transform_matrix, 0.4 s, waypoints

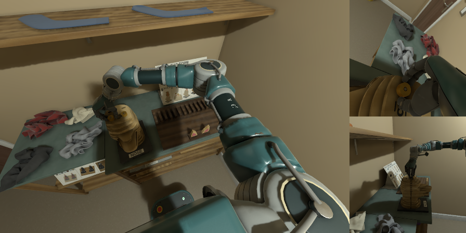R 541 149 273, 0 -1 -100, 22 98 -1, 30, tips 15 24 124, 23 68 125, 6 69 125, -10 40 63, -21 39 58. Base. Head -20 53. Camera 124 -28 724, 56 -20 -80, -34 -94 0
matrix: -0.976 0.217 -0.001 0.541 0.217 0.976 -0.008 0.149 0.000 -0.008 -1.000 0.273; gripper: 0.030; thumb: 0.015 0.024 0.124; index: 0.023 0.068 0.125; middle: 0.006 0.069 0.125; ring: -0.010 0.040 0.063; little: -0.021 0.039 0.058
base: 0.000 0.000 0.000
head: -0.351 0.930

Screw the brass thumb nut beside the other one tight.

matrix: -0.944 -0.329 -0.003 0.542 -0.329 0.944 0.000 0.151 0.003 0.001 -1.000 0.274; gripper: 0.019; thumb: 0.014 0.028 0.124; index: 0.023 0.063 0.125; middle: 0.006 0.061 0.125; ring: -0.010 0.040 0.066; little: -0.021 0.039 0.059
head: -0.350 0.929
